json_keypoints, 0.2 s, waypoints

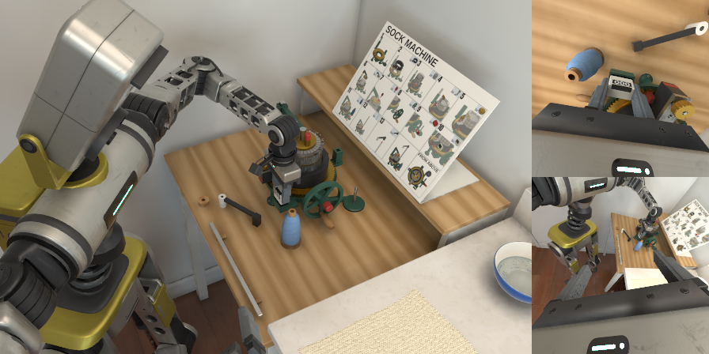R 356 -239 468, -34 81 -48, 66 57 49, 110. L 313 381 118, 0 -1 -100, -65 76 0, 39. Base. Camera 503 -518 1061, -18 70 -69, 97 25 0
{"right": {"points": [396.9, -335.9, 526.2, 313.3, -275.9, 436.6, 399.3, -202.0, 500.1]}, "left": {"points": [313.5, 382.0, 237.7, 294.2, 403.6, 117.6, 332.3, 358.7, 117.8]}, "base": [0.0, 0.0, 0.000]}

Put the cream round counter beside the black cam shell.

{"right": {"points": [396.9, -336.0, 526.1, 313.3, -276.0, 436.6, 399.3, -202.1, 500.1]}, "left": {"points": [313.6, 382.0, 233.2, 297.3, 399.8, 113.1, 329.1, 362.5, 113.3]}}
